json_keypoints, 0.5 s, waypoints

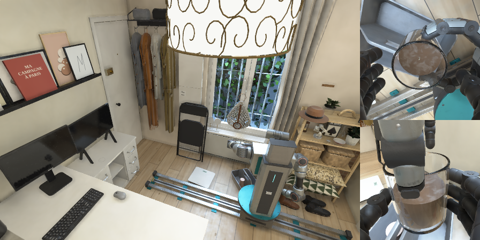R 394 1 333, 70 71 -9, 71 -70 0, 70, tips 0 -45 145, 23 42 147, 0 42 146, -23 42 146. L 404 14 389, -1 1 -100, -71 -70 0, 98, tips 0 58 145, 23 -56 147, 0 -57 147, -23 -56 147. Base. Camera -1487 519 2060, 84 20 -51, 23 -97 -1
{"right": {"points": [309.5, -84.3, 344.4, 361.7, 32.3, 333.4, 425.6, -31.1, 333.3], "thumb": [0.0, -45.4, 144.8], "index": [23.0, 42.4, 146.5], "middle": [0.0, 42.3, 146.5], "ring": [-23.0, 42.2, 146.4]}, "left": {"points": [405.6, 13.4, 509.4, 362.5, -27.1, 389.6, 446.1, 55.8, 389.3], "thumb": [0.0, 58.3, 145.4], "index": [23.0, -56.4, 147.1], "middle": [0.0, -57.2, 146.9], "ring": [-23.0, -56.2, 146.9]}, "base": [0.0, 0.0, 0.000]}

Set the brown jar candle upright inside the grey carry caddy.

{"right": {"points": [309.5, -84.6, 344.0, 366.8, 26.9, 333.2, 420.5, -26.4, 333.1], "thumb": [0.0, -13.5, 137.9], "index": [23.0, 24.1, 144.4], "middle": [0.0, 24.0, 144.4], "ring": [-23.0, 23.8, 144.4]}, "left": {"points": [404.7, 13.9, 471.4, 362.4, -27.2, 351.4, 446.2, 55.8, 351.5], "thumb": [0.0, 58.6, 145.3], "index": [23.0, -56.7, 147.0], "middle": [0.0, -57.7, 146.9], "ring": [-23.0, -56.7, 146.8]}, "base": [0.1, 0.4, 0.000]}
